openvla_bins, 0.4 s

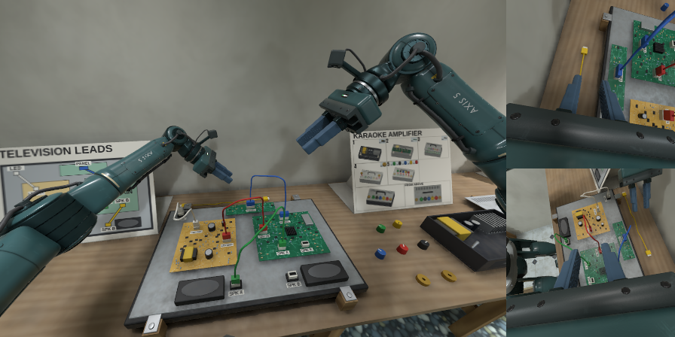R 112 -53 355, -71 63 31, -6 -50 87, 33. L -87 29 590, 71 56 43, 12 51 -85, 28. Base. Camera 461, 0 -86 -51

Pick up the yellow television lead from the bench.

128 128 128 128 128 128 76 128 128 128 128 128 128 65 134 124 124
